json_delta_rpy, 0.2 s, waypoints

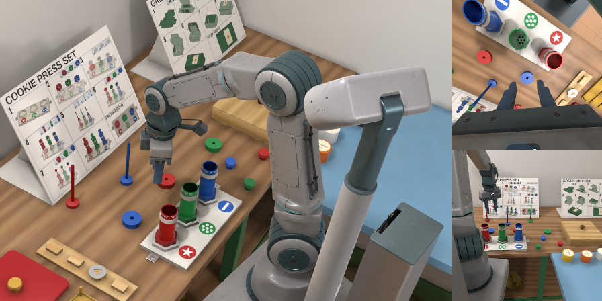R 436 9 177, 0 0 -100, -69 73 0, 38. Base. Camera -344 1019 1367, 39 -65 -65, -78 -61 13

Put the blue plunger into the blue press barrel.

{"arm": {"position": {"x": 107.8, "y": -44.3, "z": -1.6}, "rotation": {"roll": -0.4, "pitch": 0.0, "yaw": 27.6}, "grip": 0.31}, "base": {"forward": 0.1, "left": 0.0, "turn_left": 0.0}}
